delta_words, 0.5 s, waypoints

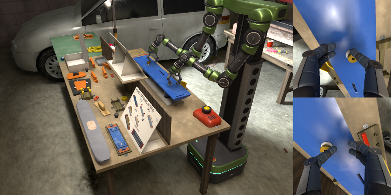R 48 1010 2198, 0 100 0, 100 0 1, 28, tips 0 -22 145, 12 24 146, -12 24 146. L 212 1011 1776, 0 100 0, -100 0 0, 36, tips 0 29 146, 12 -24 147, -12 -24 147. Base. Camera 1154, -1 54 84, 100 1 0

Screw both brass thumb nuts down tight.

R left 6 down 1 near 20 tipaway 0 open 9t500490502i500500500m500500500 L left 17 away 7 tipaway 0 close 1t500498500i500500500m500500500 B500500500
